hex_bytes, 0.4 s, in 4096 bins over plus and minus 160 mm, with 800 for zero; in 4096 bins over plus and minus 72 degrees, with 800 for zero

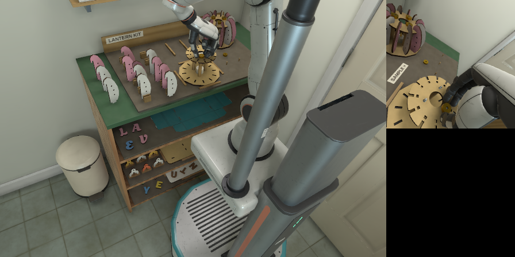R 84 689 1050, -1 100 -1, 94 1 33, 24, tips 21 44 176, 34 89 178, 9 89 178, -14 57 87, -31 57 78. Base. Camera 1699, 5 75 65, 100 -7 0

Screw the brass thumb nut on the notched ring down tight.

7F6805804805804335D298008008008008008008008008008027F981D8017FC81D800800800
